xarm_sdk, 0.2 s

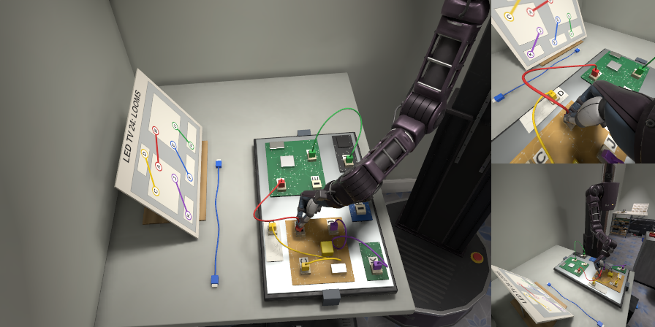R 507 -313 102, 59 -10 -80, -51 -81 -28, 0, tips 13 33 105, 14 43 105, 6 38 53, -8 36 47, -18 35 43. Base. Camera 1019 -71 1040, -50 -38 -78, -55 83 -6
arm.set_servo_cartesian([506.6, -312.6, 101.6, -160.4, -32.0, -43.0])
arm.set_gripper_position(0)
arm.move_thumb(13.4, 33.5, 105.3)
arm.move_index(14.3, 42.7, 105.4)
arm.move_middle(5.6, 37.8, 53.0)
arm.move_ring(-8.2, 36.1, 46.9)
arm.move_little(-18.3, 35.0, 42.8)
base.move(0.0, 0.0, 0.0)

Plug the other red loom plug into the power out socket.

arm.set_servo_cartesian([505.4, -313.3, 99.0, -166.3, -32.4, -34.4])
arm.move_thumb(15.3, 55.9, 95.8)
arm.move_index(18.1, 21.3, 94.9)
arm.move_middle(5.6, 37.9, 52.9)
arm.move_ring(-8.2, 36.2, 47.1)
arm.move_little(-18.0, 35.1, 43.5)
